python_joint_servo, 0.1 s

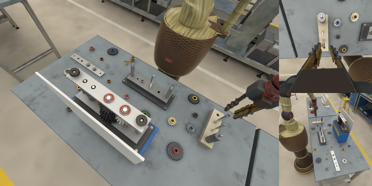R joints -49 18 36 91 -1 36 50, 394 415 188, 0 -1 -100, 0 -100 1, 32. Torso joints 416. Base. Camera 839 164 675, -46 -24 -86, -58 81 8
arm.servo_j([-0.852, 0.308, 0.621, 1.593, -0.013, 0.620, 0.865])
arm.gripper.move(0.032)
torso.move(0.416)
base.move(0.000, 0.000, 0.000)

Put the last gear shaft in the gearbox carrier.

arm.servo_j([-0.861, 0.317, 0.618, 1.581, -0.001, 0.620, 0.863])
